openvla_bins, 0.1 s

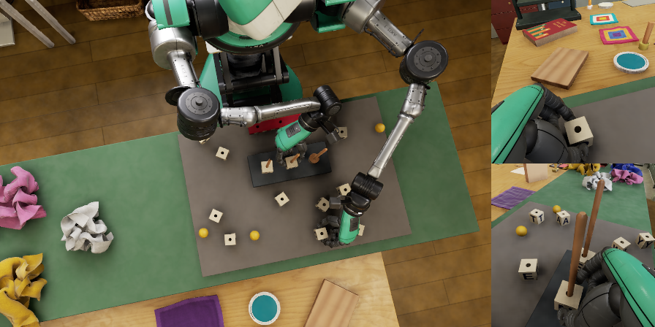R 130 -5 1002, 12 61 79, -97 23 -3, 16, tips 15 24 124, 15 65 125, 7 45 62, -10 43 56, -22 42 51. L 229 209 1017, -50 25 83, -26 -96 14, 16, tips 15 -24 124, 15 -65 125, 7 -45 63, -10 -43 56, -22 -42 51. Base. Camera 1865, 0 -14 -99

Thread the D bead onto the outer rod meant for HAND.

128 128 128 128 128 128 3 128 128 128 128 128 128 128 128 128 128 128 128 128 128 128 127 129 129 128 128 128 2 128 128 128 128 128 128 128 128 128 128 128 128 128 128 128 128 128 128
